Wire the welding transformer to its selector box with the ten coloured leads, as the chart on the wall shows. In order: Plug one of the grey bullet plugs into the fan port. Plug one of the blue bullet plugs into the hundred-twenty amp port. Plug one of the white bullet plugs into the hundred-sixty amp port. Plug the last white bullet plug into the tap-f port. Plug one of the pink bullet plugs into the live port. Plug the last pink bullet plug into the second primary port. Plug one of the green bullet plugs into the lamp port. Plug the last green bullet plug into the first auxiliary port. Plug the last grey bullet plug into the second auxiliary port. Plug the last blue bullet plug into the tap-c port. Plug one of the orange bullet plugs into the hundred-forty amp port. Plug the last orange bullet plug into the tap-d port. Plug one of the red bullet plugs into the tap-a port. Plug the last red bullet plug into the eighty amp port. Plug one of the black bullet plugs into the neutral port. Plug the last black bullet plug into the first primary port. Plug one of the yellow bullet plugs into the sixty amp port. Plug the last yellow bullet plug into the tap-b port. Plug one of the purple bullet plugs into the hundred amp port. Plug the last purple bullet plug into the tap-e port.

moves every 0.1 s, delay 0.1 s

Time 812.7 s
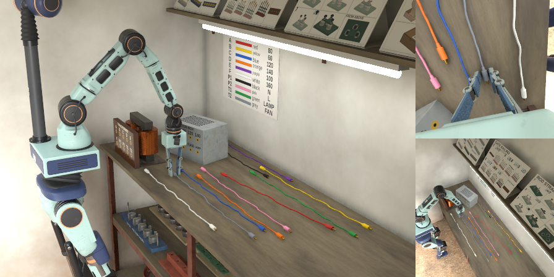C518 R462731853499600503412500453019e425585828

hold
hold
hold
hold
hold
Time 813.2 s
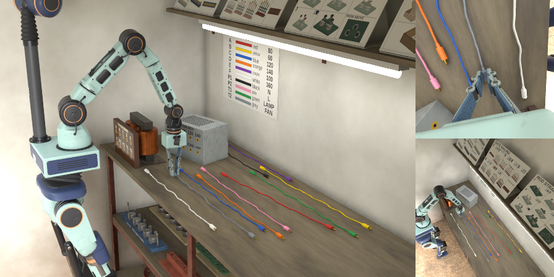C518 R462731853499600503412500453012e425585828

R500494500500501500500
R500486500500503500500
R500473503500507500500
R501465507500513500500
R503470518500522500500
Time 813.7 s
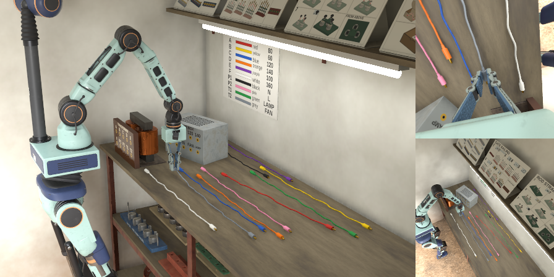C518 R462723854499600503408501460012e421581827

R504482528500528501500
R505492533500532501500
R505498534500533500500
R505500535500533499500
R506500535501533499500
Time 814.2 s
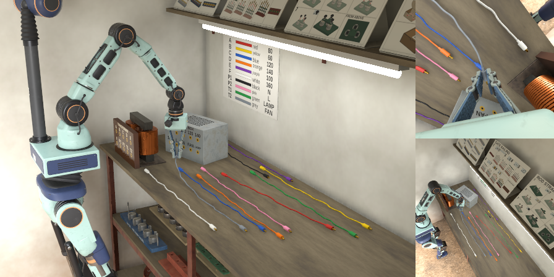C518 R464716872501600503402500521012e414580839

R506500535501532499500
R506502534500531500500
R507504531500527500500
R507505527501522499500e497514524
R506505518501514499500
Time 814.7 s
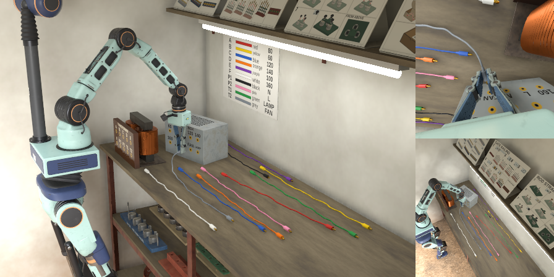C518 R468717889502600503426500568012e412587854

R505506510500507500500
R504504505500503500500
R502503503
hold
hold
